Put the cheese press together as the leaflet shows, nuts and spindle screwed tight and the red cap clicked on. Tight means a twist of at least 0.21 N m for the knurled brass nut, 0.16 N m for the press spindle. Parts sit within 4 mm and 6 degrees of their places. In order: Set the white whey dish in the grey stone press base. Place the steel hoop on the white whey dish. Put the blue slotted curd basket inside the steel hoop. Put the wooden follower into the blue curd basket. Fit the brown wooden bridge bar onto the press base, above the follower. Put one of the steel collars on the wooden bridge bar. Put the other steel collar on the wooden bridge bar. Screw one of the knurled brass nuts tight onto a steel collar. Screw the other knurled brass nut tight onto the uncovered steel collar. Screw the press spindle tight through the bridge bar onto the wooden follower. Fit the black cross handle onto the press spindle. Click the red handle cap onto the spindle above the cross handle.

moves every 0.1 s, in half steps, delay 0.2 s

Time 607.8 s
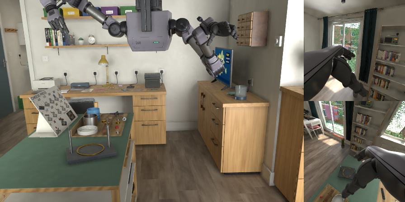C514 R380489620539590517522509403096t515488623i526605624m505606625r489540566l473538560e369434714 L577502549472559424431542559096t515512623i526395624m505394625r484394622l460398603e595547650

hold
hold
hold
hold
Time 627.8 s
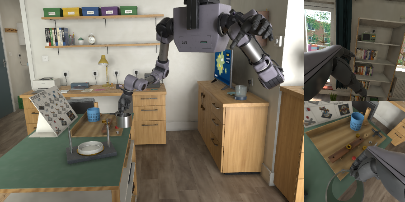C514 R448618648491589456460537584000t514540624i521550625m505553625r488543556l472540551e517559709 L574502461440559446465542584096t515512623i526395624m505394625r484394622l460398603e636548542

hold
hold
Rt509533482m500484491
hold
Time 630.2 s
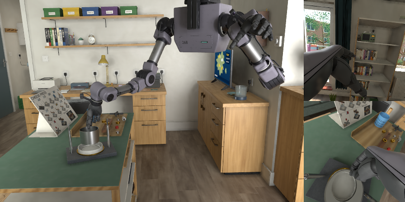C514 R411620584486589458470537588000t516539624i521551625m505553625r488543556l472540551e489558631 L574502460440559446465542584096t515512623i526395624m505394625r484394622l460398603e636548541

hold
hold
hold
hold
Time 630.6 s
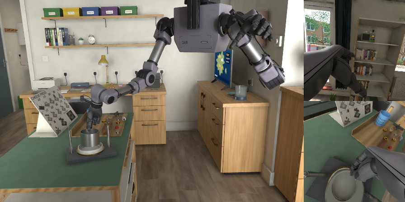C514 R411620583486589457470537588000t514540624i521551625m505553625r488543556l472540551e490558631 L574502460440559446466542584096t515512623i526395624m505394625r484394622l460398603e636548541

R497498499
hold
hold
R498496501
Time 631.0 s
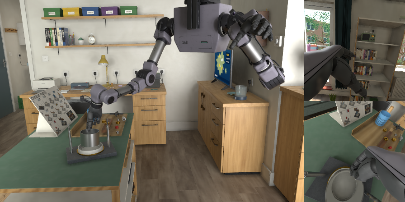C514 R411621583486589457470537588000t514540624i521551625m505553625r488543556l472540551e490558631 L574502460440559446466542584096t515512623i526395624m505394625r484394622l460398603e636548541

hold
R497502499501500497500
R496512495505500496500
R496518495506500495500
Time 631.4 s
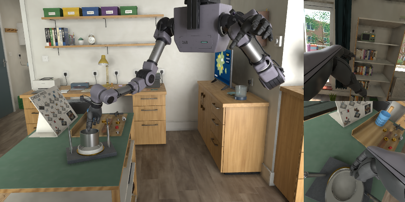C514 R410621584486589457470537588000t514540624i521551625m505553625r488543556l472540551e489558631 L574502460440559446466542584096t515512623i526395624m505394625r484394622l460398603e636548541

R496522497
R498522501
R500522500
R500516500
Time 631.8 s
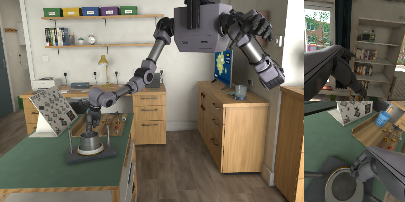C514 R410626583488591461471534589000t514540624i521551625m505553625r488543556l472540551e487555627 L574502460440559446466542584096t515512623i526395624m505394625r484394622l460398603e636548541

hold
R498500501
hold
hold
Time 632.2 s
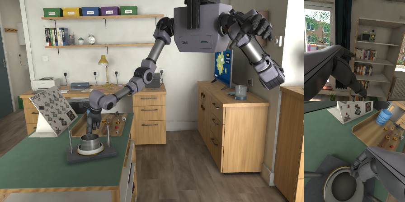C514 R410628583488591461471534589000t514540624i521551625m505553625r488543556l472540551e487554626 L574502460440559446466542584096t515512623i526395624m505394625r484394622l460398603e636548541

R499500498500500500500t504518493i499492497m500492496
Rt500499500i500499500m500499500
Ri500501500m500501500
hold
Rt500501500i500501500m500501500
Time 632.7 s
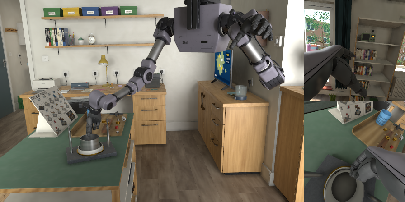C514 R410628583488591461471534590000t514538624i521552625m505553625r488543556l472540551e486554626 L574502460440559446466542584096t515512623i526395624m505394625r484394622l460398603e636548541

Rt500500499i500501500m500501500
Rt500496500i501506500m500505500
Rt501491500i501511500m500510500r500498505l500499504
Ri501510500r500499505l501497505
Rt501496500m500504500r500500506l501498506
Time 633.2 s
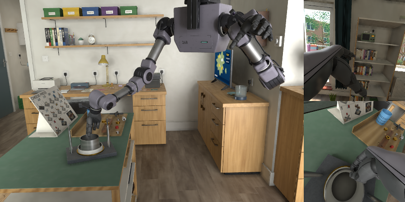C514 R410628583488591461471534589007t514535624i521556625m505558625r488543556l472540551e486554626 L574502460440559446466542584096t515512623i526395624m505394625r484394622l460398603e636548541

Rr500499505l500499505
R498500501t500501500r500499504
Rr500499503l500500502
hold
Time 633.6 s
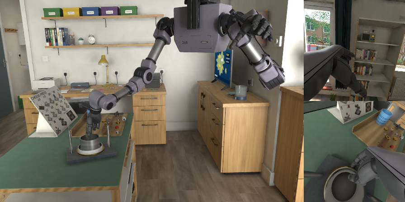C514 R410628583488591461471534589020t515529624i522564625m505564625r489541564l473538558e486554626 L574502460440559446466542584096t515512623i526395624m505394625r484394622l460398603e636548541

hold
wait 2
R499480512502502504500
R499460530503506505500
R496464564505510511500
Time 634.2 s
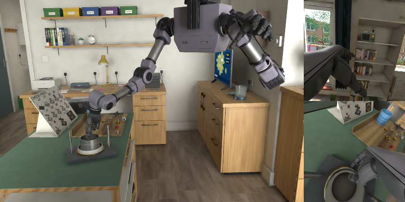C514 R410628583488591461471534589019t515530624i522564625m505564625r489540566l473538559e486554626 L574502460440559446466542584096t515512623i526395624m505394625r484394622l460398603e636548541

R493478595506514513500m500501500
R494490614509516513500
R491490618509516513500
R490492616510514511500
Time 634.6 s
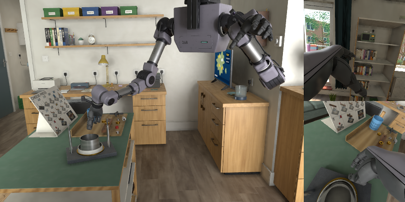C514 R408621598478591466476529593019t515530624i522564625m505564625r489540566l473538559e490561637 L574502460440559446466542584096t515512623i526395624m505394625r484394622l460398603e636548541

R490492616509514509500
R488494617508516507500
R488494617507516505500
R489494614509514505500
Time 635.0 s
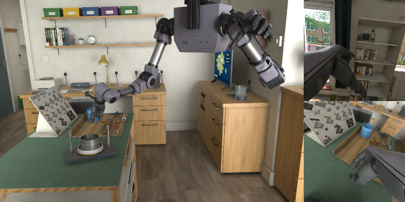C514 R406620622468591474484522596019t515530624i522564625m505565625r489540566l473538559e491566655 L574502460440559446466542584096t515512623i526395624m505394625r484394622l460398603e636547541

R490494616509514505500
R488494617508514503500
R487492615507514501500
R488494617507514501500
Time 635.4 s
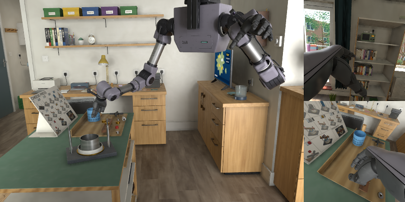C514 R403619649462591484494515599019t515530624i522564625m505565625r489540566l473538559e489563678 L574502460440559446466542584096t515512623i526395624m505394625r484394622l460398603e636547541

R489496614507514501500
R487494615506514499500
R487494618506514499500
R486494616505514497500
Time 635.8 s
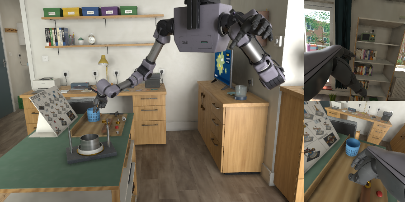C514 R401618670460591491503511599019t515530624i522564625m505565625r489540566l473538559e486558692 L574502460440559446466542584096t515512623i526395624m505394625r484394622l460398603e636547541

R488496613505514497500
R486494616505512496500
R487498615504512494500
R485498619501512493500
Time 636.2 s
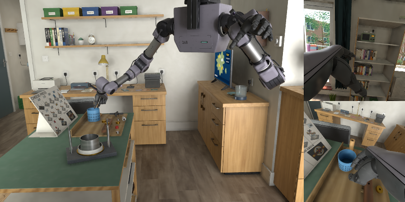C514 R398617694461592498513507599019t515530624i522564625m505565625r489540566l473538559e481547707 L574502460440559446466542584096t515512623i526395624m505394625r484394622l460398603e636547541

R484504613500514491500
R482516591500512491500
R483526562501508493500
R493524530500504496500
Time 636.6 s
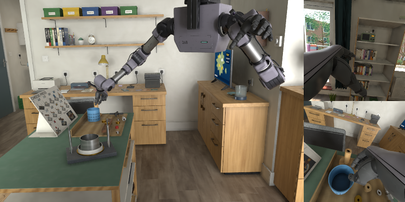C514 R394617717466594502522506597019t515530624i522564625m505565625r489540566l473538559e476536716 L574502460440559446466542584096t515512623i526395624m505394625r484394622l460398603e636547541

hold
hold
hold
hold
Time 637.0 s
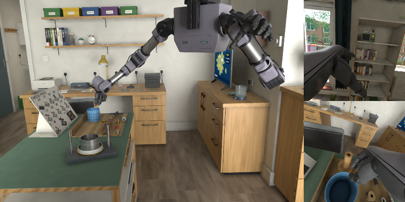C514 R393621723469595503525505597019t515530624i522564625m505565625r489540566l473538559e474538712 L574502460440559446466542584096t515512623i526395624m505394625r484394622l460398603e636548541

hold
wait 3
R495516498
R491530500t500501500i500498500m500498500
R490536498t500504500i500495500m500495500
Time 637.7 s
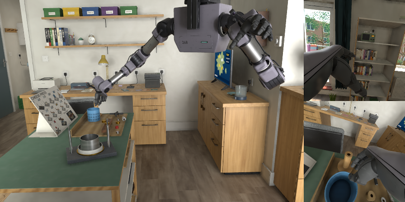C514 R392622723469595503525505597019t515530624i522564625m505565625r489540566l473538559e474539710 L574502460440559446466542584096t515512623i526395624m505394625r484394622l460398603e636548541

R491530500t500504500m500495500
R496520500t500504500i500495500m500495500
Rt500504500i500495500m500495500
Rt500504500i500495500m500495500
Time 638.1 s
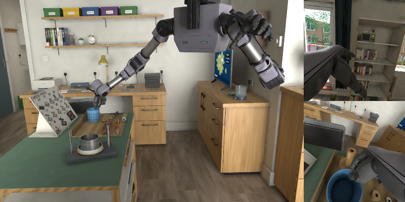C514 R391628723469595503525505597011t515533624i522560625m505560625r489540566l473538559e474544703 L574502460440559446465542584096t515512623i526395624m505394625r484394622l460398603e636548541

Rt500504500i499494500m500495500
Rt500504500i499495500m500494500
Rt500504500
R500502500t500506498i500495498m500497498
